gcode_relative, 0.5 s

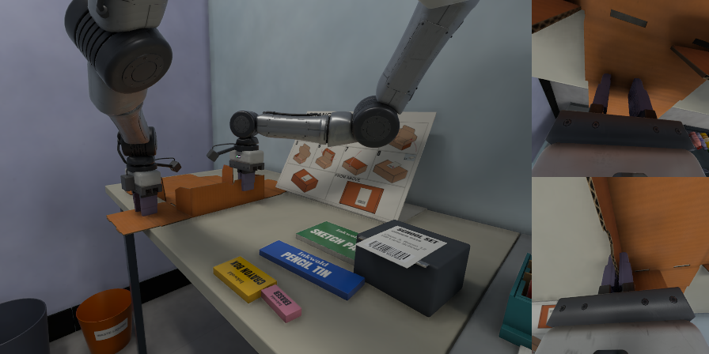R 499 -113 55, -1 1 -100, 100 -2 -1, 3. L 612 131 16, 3 0 -100, -100 -4 -3, 30. Base. Camera -85 368 260, 70 -67 -23, -69 -72 1

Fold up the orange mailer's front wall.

T1 G91 G1 X-3.1 Y-8.7 Z-0.2 A0.1 B0.1 C0.3 S0.0
T2 G91 G1 X-18.0 Y-7.6 Z0.4 A0.0 B0.1 C1.2 S30.1
M100 (base) 0.3 0.0 0.0
